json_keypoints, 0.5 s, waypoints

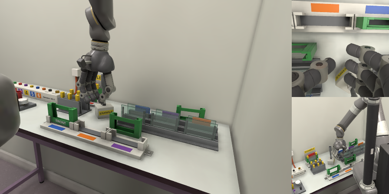R 476 191 124, -2 8 -100, -26 96 8, 16, tips 0 -21 175, 30 18 178, 0 19 178, -30 19 178. Camera 98 -325 328, 76 58 -30, 62 -78 7
{"arm": {"points": [478.5, 181.9, 243.6, 480.5, 173.8, 122.6, 471.4, 208.3, 125.4], "thumb": [0.0, -20.6, 175.3], "index": [30.3, 18.5, 177.9], "middle": [0.0, 18.5, 177.8], "ring": [-30.3, 18.6, 177.9]}}

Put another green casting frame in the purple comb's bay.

{"arm": {"points": [502.4, 123.3, 237.4, 512.5, 118.5, 116.6, 479.5, 132.9, 118.6], "thumb": [0.0, -20.8, 175.2], "index": [30.3, 17.9, 177.8], "middle": [0.0, 17.8, 177.8], "ring": [-30.3, 17.9, 177.8]}}
